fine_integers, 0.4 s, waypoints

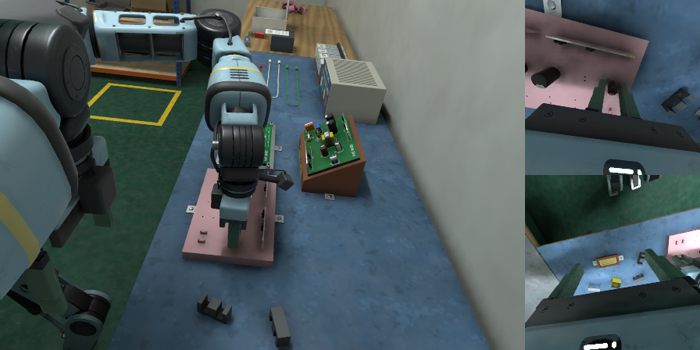R 317 -181 221, 0 0 -100, 0 100 0, 110. L 467 67 21, 0 0 -100, -1 -100 0, 25. Base. Camera 499 -446 545, 2 81 -59, 99 5 9
31740,-18095,22086,7,31415,3,11000,46740,6675,2054,-31396,233,12,2472,0,0,0

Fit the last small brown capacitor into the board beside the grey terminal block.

31740,-18093,22090,10,31412,2,11000,46739,6676,1754,-31396,96,1,1072,-13,17,1
